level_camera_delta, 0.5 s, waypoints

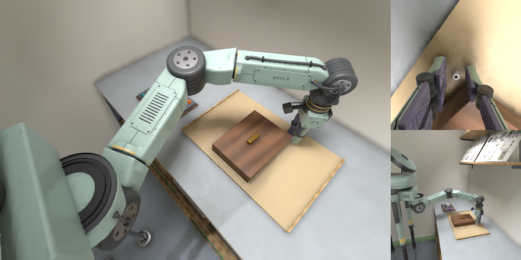R 329 554 365, 0 100 -1, -18 -1 -98, 25. Base. Camera 587, -3 81 58, 100 3 0

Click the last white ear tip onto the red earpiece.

R500505500500500500475 B500500500
